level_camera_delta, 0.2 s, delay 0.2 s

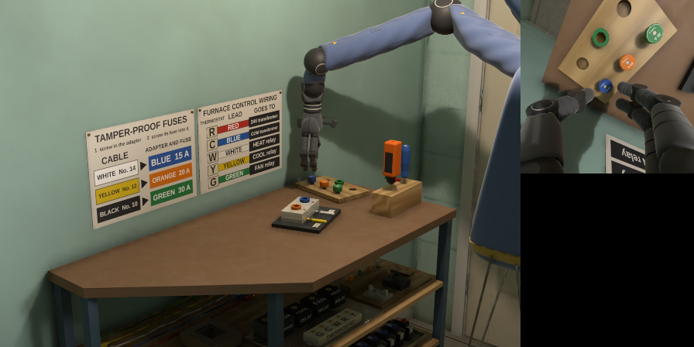R 166 715 2474, -1 100 -1, -26 -1 -97, 36, tips 0 -33 176, 15 26 177, -15 26 177. Camera 808, 0 29 96, 100 1 0

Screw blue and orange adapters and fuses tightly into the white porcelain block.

R502507505500494500499t500502501i500503501m500503501
